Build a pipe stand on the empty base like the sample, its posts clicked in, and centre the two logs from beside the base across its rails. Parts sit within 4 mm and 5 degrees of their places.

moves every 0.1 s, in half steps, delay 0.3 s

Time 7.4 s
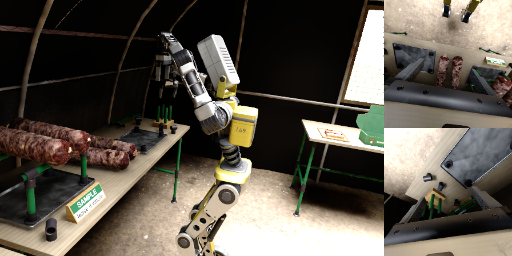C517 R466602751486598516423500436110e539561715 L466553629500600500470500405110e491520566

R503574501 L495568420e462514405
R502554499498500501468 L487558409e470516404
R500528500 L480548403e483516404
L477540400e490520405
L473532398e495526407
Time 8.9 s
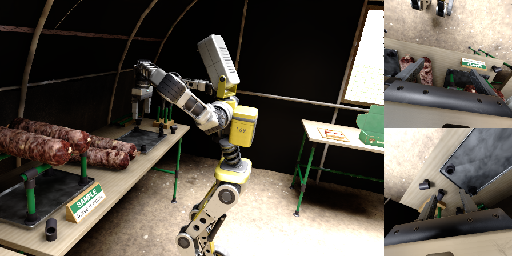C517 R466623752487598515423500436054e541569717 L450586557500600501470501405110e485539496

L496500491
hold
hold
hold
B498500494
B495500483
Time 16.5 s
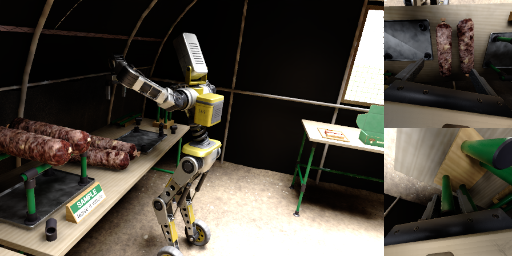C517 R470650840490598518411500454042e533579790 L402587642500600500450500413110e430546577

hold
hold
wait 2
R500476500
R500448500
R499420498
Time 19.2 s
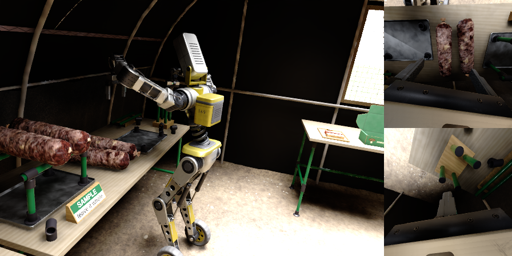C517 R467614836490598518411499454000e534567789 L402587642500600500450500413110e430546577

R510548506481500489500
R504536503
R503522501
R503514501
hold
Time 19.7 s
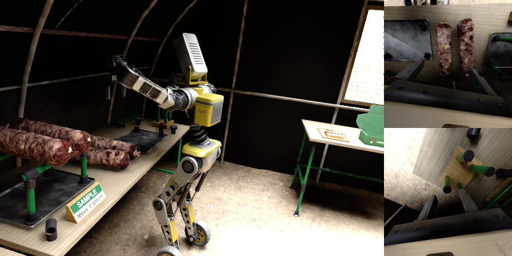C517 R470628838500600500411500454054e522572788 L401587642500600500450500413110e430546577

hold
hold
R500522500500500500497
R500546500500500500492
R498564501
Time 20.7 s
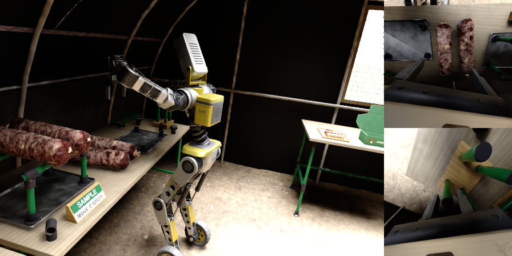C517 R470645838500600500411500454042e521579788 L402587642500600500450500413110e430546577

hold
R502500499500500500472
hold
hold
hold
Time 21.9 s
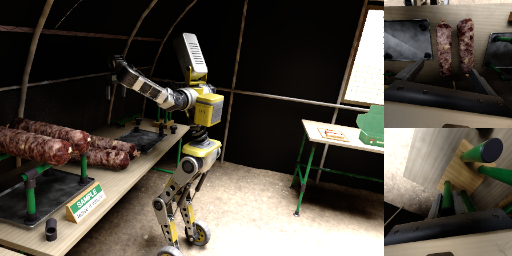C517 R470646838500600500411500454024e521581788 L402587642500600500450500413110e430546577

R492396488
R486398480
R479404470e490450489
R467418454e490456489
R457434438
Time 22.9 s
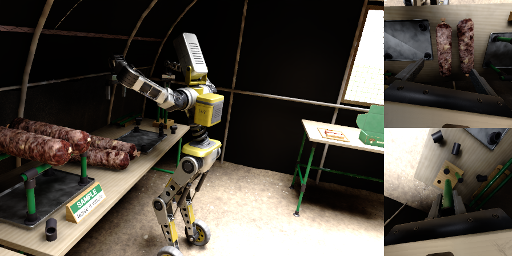C517 R458602820500600500411500454024e520560786 L402587642500600500450500413110e430545577

R440532420
R439538423
R438542425e454506482
R439546427
R440550429
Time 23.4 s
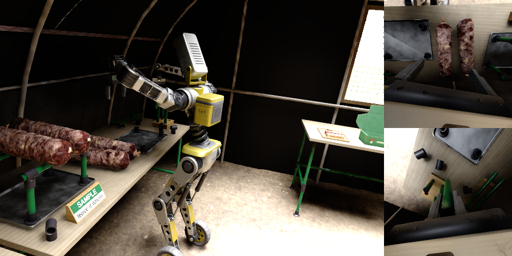C517 R441609797500600500411500454024e513561784 L402587642500600500450500413110e430546577

R440552434
R440554435
R442552435
R446550437
R457544452
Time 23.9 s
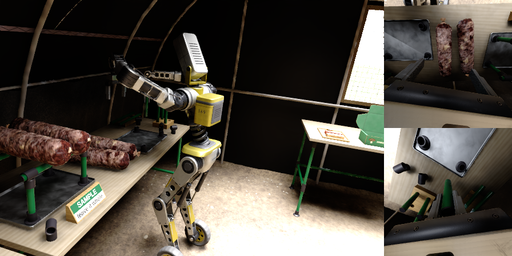C517 R424622778500600500411500454024e498565777 L402587642500600500450500413110e430546577

R472538469
R487526486
R496516497
R500508500
hold
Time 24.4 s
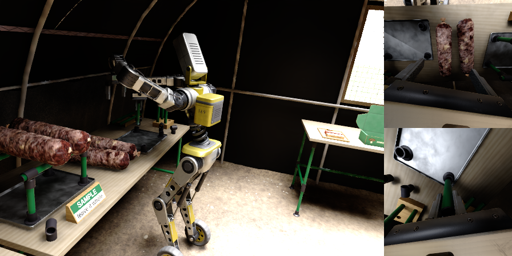C517 R413635764500600500411500454024e485572768 L402587642500600500450500413110e430546577

hold
R500506500
R499516498
R499520498
R500518500
R500520500
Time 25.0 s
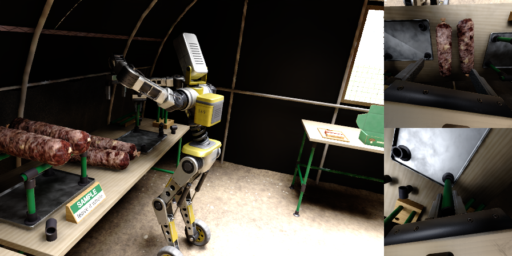C517 R413637764500600500411500454024e484574768 L402587642500600500450500413110e430546577

R500524500
R500526500
R500528500
R500532500
R500534500
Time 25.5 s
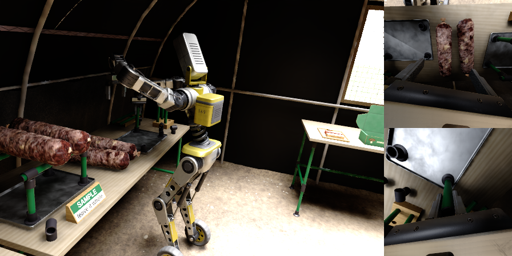C517 R413643764500600500411500454024e484577767 L402587642500600500450500413110e430546577

R500532500
R500524500
R501522502
hold
hold
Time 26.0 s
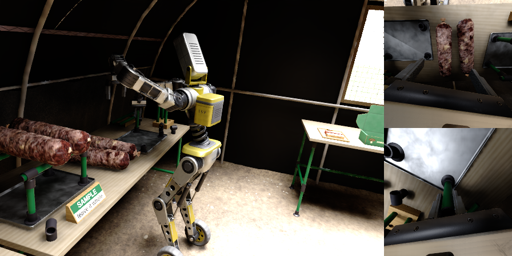C517 R413648764500600500411500454024e483579767 L402586642500600500450500413110e430546577

R500512500
R500504500498500501525
R500502500
R500500500500500500500
R500498500
R500494500
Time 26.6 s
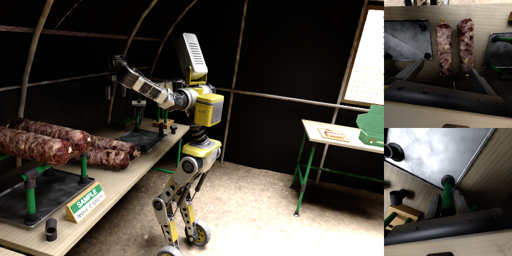C517 R413648764500600499411500454047e484580767 L402587642500600500450500413110e430546577

R500474500
R500448500
R502420504e506454504
R509406509
R526416527
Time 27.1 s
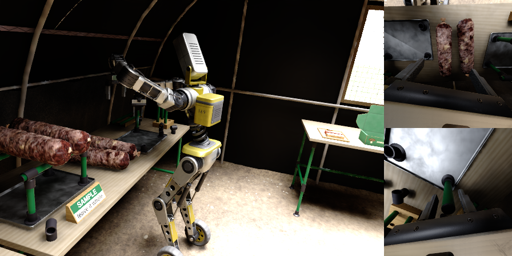C517 R413644764500600500411500454049e484578767 L401586642500600500450500413110e430546577

R547440547499500498503
R564466565
R573484574
R577492578500500500500
R577492578500500500503
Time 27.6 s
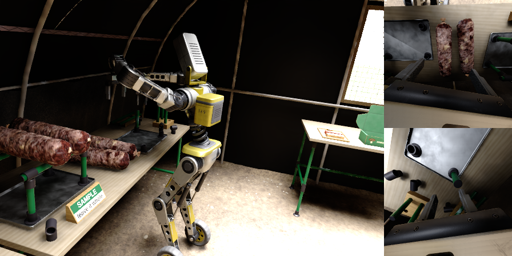C517 R420623772500600500411500454052e490567772 L402587642500600500450500413110e430546577

R578494576
R578498576e570498526
R578502576
R576506577
R574516571
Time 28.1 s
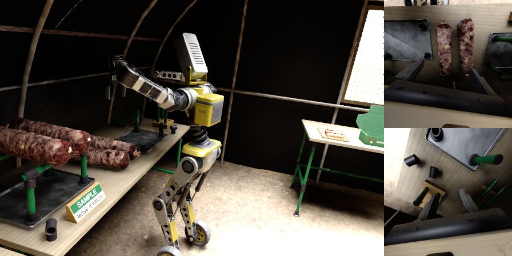C517 R441621793500600499411500454055e511566784 L402587642500600500450500413110e430546577

R568526563
R547532544502500499500
R527532525
R511524510
R502518504
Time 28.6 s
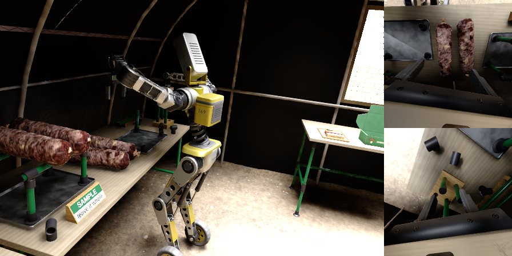C517 R461625812500600499411500454055e528569789 L402587642500600500450500413110e430545577

hold
R499502498
hold
R500500500
R500504500500500500496
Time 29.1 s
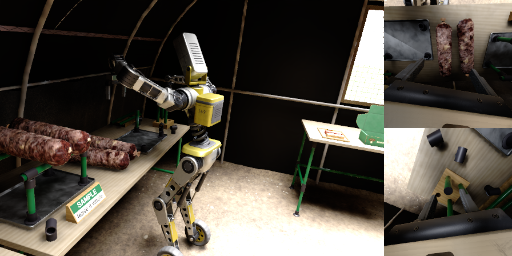C517 R463630815500600500411500454055e531571789 L402587642500600500450500413110e430545577

R500522500
R500544500500500500495
R499562498
R499566498500502500497
R500560500e493514499
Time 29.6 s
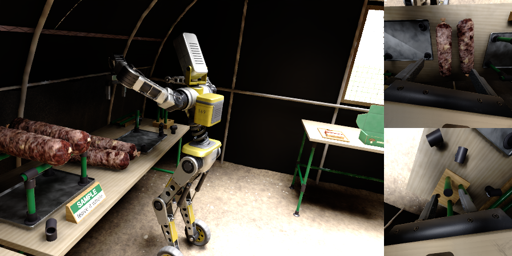C517 R463634814500600500411500454046e531572789 L402587642500600500450500413110e430545577

R500550500
R499528498
hold
hold
R500498500500500500472
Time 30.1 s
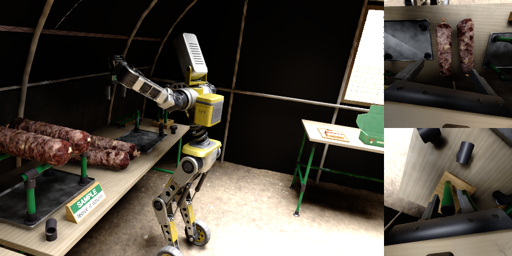C517 R463649814501600500411500455043e529577790 L402587642500600500450500413110e430546577

R500500500
hold
hold
hold
hold
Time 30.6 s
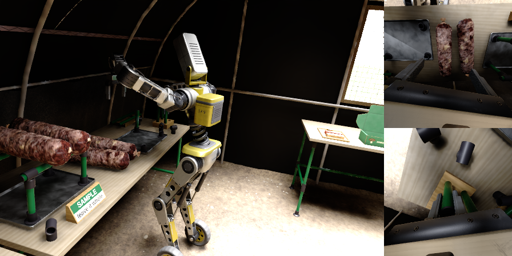C517 R463650814500600500411500455024e529577790 L402587642500600500450500413110e430546577

R500476500
R500448500
R499422494
R501412479
R504426454
R504450425
R502474406
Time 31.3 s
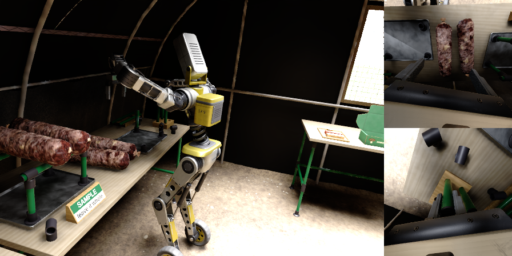C517 R463637813500600500411500455024e531574790 L402587642500600500450500413110e430546577

R500490398498500501500e511490499
R498504394e502492499
R496510393e493492499
R493516393
R490518396
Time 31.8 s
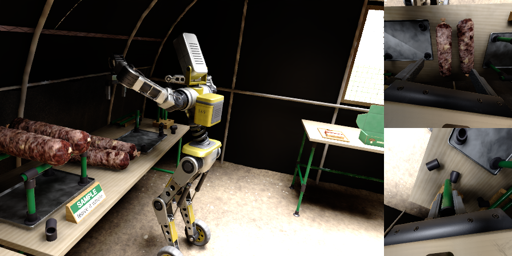C517 R464627790500600500411500455024e536569789 L402586642500600500450500413110e430546577

R491520398
R491518402
R493516421
R496518444
R497516470
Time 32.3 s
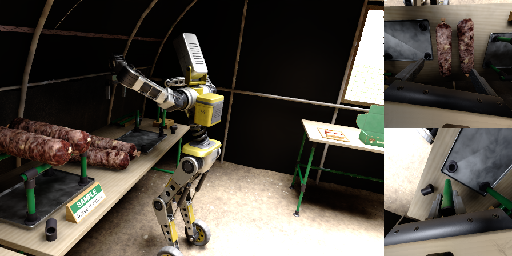C517 R462632761500600500411500455024e530568789 L402587642500600500450500413110e430546577

R498514492
R500508500
hold
hold
R500508500
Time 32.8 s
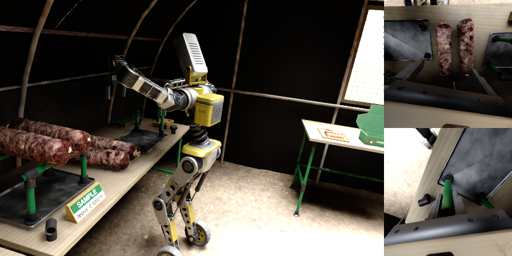C517 R462636751500600500411500455024e522569788 L402587642500600500450500413110e430546577

R500516500
R500520500
R500520500
R500522500e498502501
R500522500
R500524500
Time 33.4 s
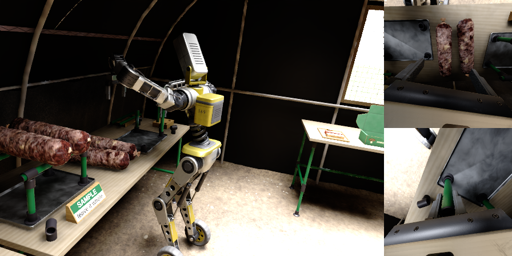C517 R462639751500600500411500455024e522571788 L402587642500600500450500413110e430546577

R500528500
R500532500
R501534502
R501538502
R501528502
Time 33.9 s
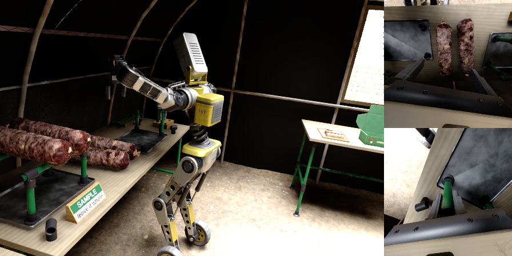C517 R462645751500600500411500455024e521572788 L402586642500600500450500413110e430545577

R500522500
hold
hold
R501512502
R501504502499500498525
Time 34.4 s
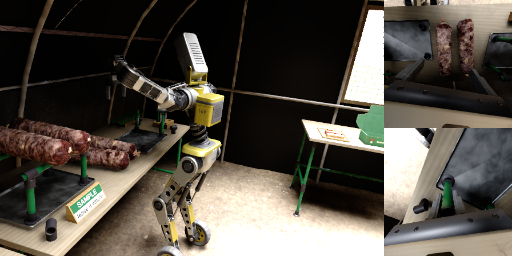C517 R462648750500600500411500455024e520574788 L402586642500600500450500413110e430545577

R501502502
R500502500
hold
R500494500 L499498498500502500500
R500474500 L498488486500514500500
R500450500 L495478471500528500500
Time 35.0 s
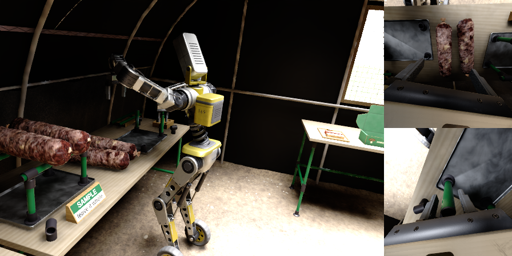C517 R462648751501600500411501455049e520574788 L402587642500600500450500413110e430545577

R499424503 L489478463500544500500
R499412512e520460499 L483484464500554500500
R498426537 L479498475500558500500
R495448564500500500503 L479512483498556501500
R491470588 L480520496498546501500
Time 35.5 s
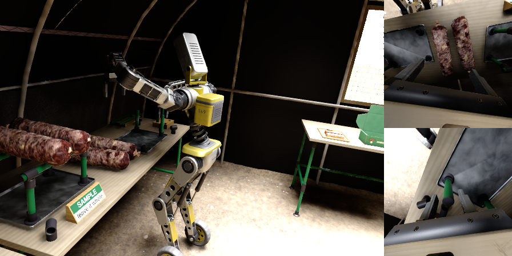C517 R462637751501600500411500455049e522570788 L400583637500600500433500425110e431548574

R491484602 L485520501500534500500e496502502
R493490605 L492512502500518500500
R493490605 L498504501500506500500
R492492608
R490494609503498501503
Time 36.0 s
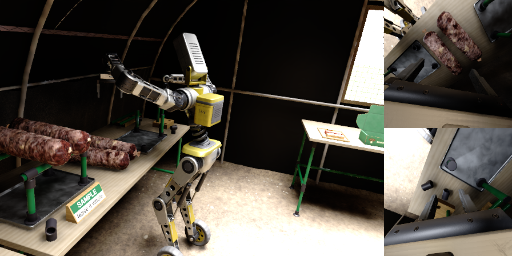C517 R460624770500600499411500455052e529566789 L395585633500600500407500463110e430551573

R489496607509494505500
R488498610516490510500
R487500612520486515500e500500500
R487504612523484516500e500502500
R487508612526482517500e496508502
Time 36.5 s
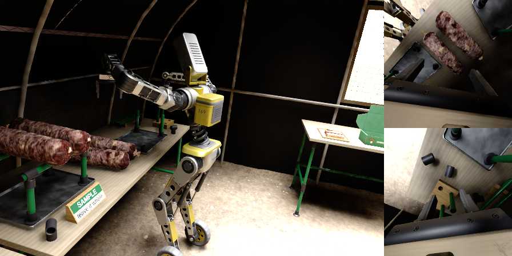C517 R457622800499600501412500453055e529568789 L395586633500600500406500465110e430551573

R486512611526482517500
R486512604526482517500
R487510593525484515500
R489516565519488511500
R492524535510492506500
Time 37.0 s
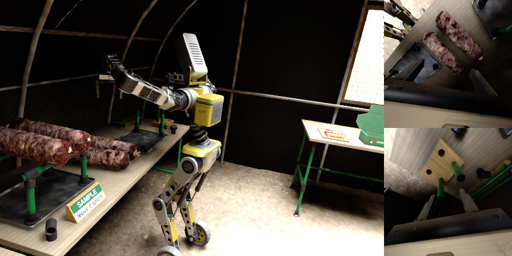C517 R454623830483597520420498440055e529570789 L395586633500600500406500465110e430551573

R493522514
R496516502
R499508498
hold
hold
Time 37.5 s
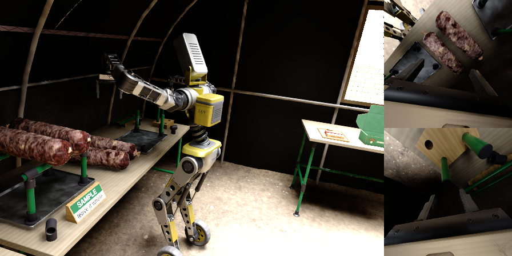C517 R452628846473592530426500432055e526574789 L395586633500600500406500465110e430551573

hold
R499524498501500502496
R499548498501500502491
R500564500
R498568501500500500497
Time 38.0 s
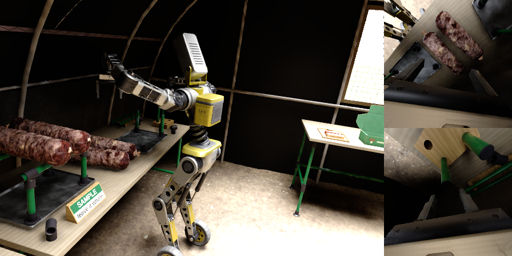C517 R452630846473591530426500433052e526574789 L395586633500600500406500465110e430551573

R499562498
R502550499
R500530500
hold
hold
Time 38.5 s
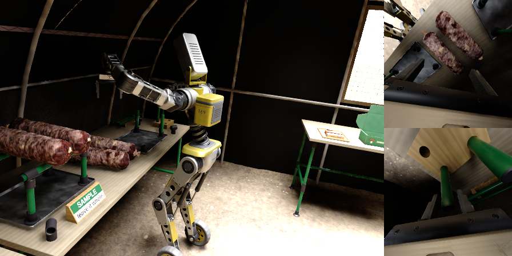C517 R452647845472591530426500433043e525581789 L395586633500600500406500465110e430551573

R500498500500500500472
hold
hold
hold
hold
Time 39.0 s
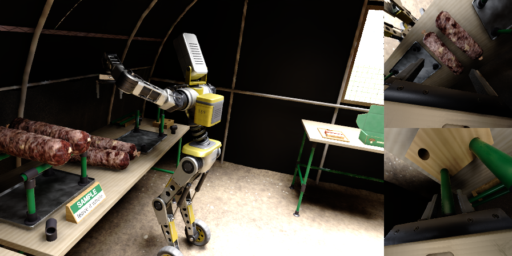C517 R452649845472591530426500433028e524582789 L395586633500600500406500465110e430551573

hold
R500476500
R500448500
R501420497
R500404496
R498396492e508452498
R495396485e507456497
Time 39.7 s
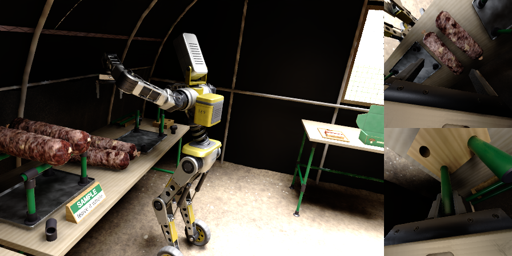C517 R451644845472591530426500433024e526580789 L395586633500600500406500465110e430551573

R491400471e507464497
R488406461500498500500e505462496
R482416444500484500500
R475430425500470500500
R471452412500462500500
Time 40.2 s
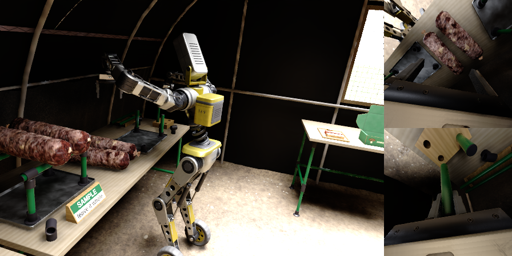C517 R451616841472591530426500433024e528569789 L395586633500600500406500465110e430551573

R470472404499460498500
R467490398497462499500
R466504396498464501500
R466512396500466500500
R466514396500468500500e486494498
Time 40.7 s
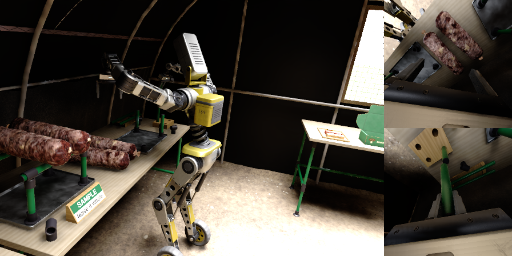C517 R444599820465591522447501415024e531563788 L395586633500600500406500465110e430551573

R464516397498468501500
R463518400498470501500
R462520401500474500500
R460520402500478500500
R461522404500486500500e449492487
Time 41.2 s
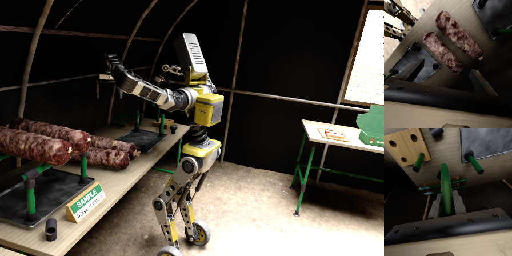C517 R435602792460591510477500403024e528563788 L395586633500600500406500465110e430551573

R460524406e445490482
R460524406e439492478
R458526407e434496474
R458528407e432498468
R458528407e432500464
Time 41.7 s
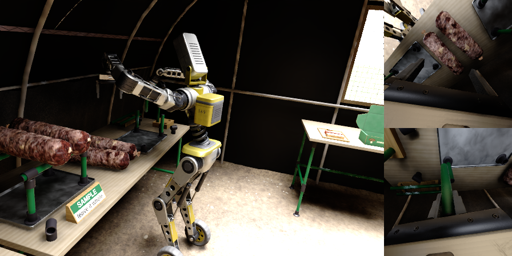C517 R424608764459591503493500400024e515562785 L395586633500600500406500465110e430551573

R456526408500498500500e429504458
R457528410e431504453
R457530410e433506448
R456530408e434508441
R456528408
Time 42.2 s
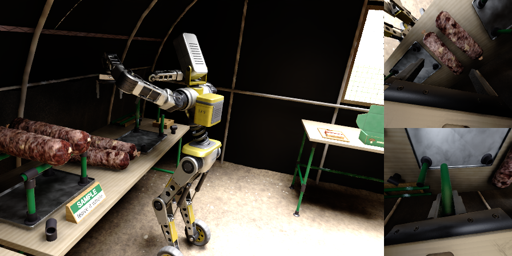C517 R412616738460591503494501400024e496561775 L395586633500600500406500465110e430551573

R457528410498498501500
R457528410
R455528411
R455528411
R460528415
